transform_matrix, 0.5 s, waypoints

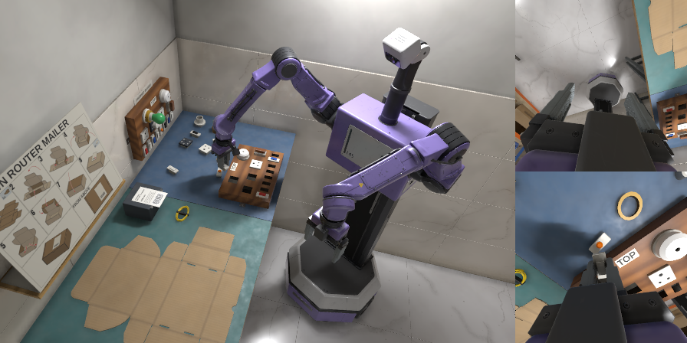R 419 -467 82, 0 0 -100, -100 -8 0, 21. L 554 141 273, 0 0 -100, 0 -100 0, 94. Base. Camera 1171 415 1162, -54 -48 -69, -72 69 7
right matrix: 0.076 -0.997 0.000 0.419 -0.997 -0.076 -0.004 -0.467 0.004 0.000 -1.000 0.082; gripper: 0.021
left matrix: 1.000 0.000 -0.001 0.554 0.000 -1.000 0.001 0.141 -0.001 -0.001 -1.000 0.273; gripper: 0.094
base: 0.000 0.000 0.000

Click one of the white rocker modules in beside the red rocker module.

right matrix: 0.441 -0.897 -0.004 0.372 -0.897 -0.441 -0.002 -0.314 0.000 0.004 -1.000 0.082; gripper: 0.000
left matrix: 1.000 0.001 -0.001 0.554 0.001 -1.000 0.000 0.141 -0.001 0.000 -1.000 0.273
